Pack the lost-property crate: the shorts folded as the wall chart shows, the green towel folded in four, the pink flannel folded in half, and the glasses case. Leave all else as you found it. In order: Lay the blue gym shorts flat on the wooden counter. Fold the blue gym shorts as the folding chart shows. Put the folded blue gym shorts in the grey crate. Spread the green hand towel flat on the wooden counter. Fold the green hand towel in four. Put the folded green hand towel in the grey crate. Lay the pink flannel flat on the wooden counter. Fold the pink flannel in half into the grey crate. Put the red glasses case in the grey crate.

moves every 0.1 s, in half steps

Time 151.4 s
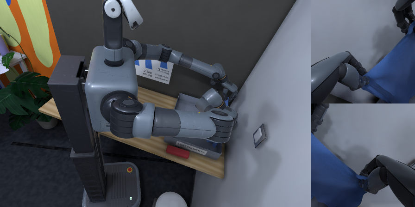C543 R626671410525597492594474477001t515541622i524557626m506558627r487548621e561600338 L642671459525597492416525549001t519465624i524447626m506449626r487452621e524617489

R478516506499500503500 L479518508
R472522507 L475520508501500502500
R470524508500500504500 L471522510501500502500e482500520
R470524508 L469526511502500503500
R469524507500498504500 L470524508
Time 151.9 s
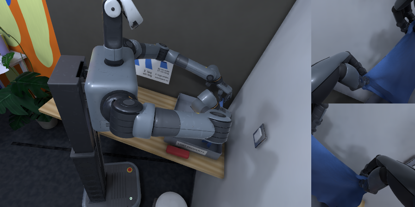C543 R620677412523597493594476476001t515541622i524557626m506558627r487549621e560603340 L635677461523597493416523549001t519465624i524447626m506449626r487452621e520618493

R467528508500498504500 L470526508500500504500
R470526508501500506500 L471526510500500504500
R470526508501500506500e499508505 L472526512500500504500
R469526507501500506500e499506505 L471526510501500506500
R469526507 L471526510503500505500
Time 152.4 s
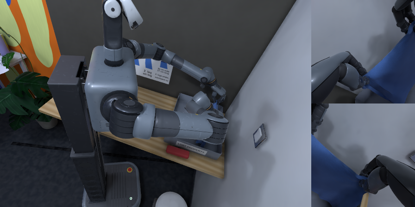C543 R612684415518598494595481476001t515540622i524557626m506558627r487548621e560606341 L628684463519598494415519549001t519465624i524447626m506449626r487452621e515619497

R470526508500500504500 L471526510503500505500
R470528508501498506500 L471528510501500506500
R469526507501500506500 L471526510501500506500
R469528507501500506500 L471528510
R470526508501500506500 L472528512503500505500
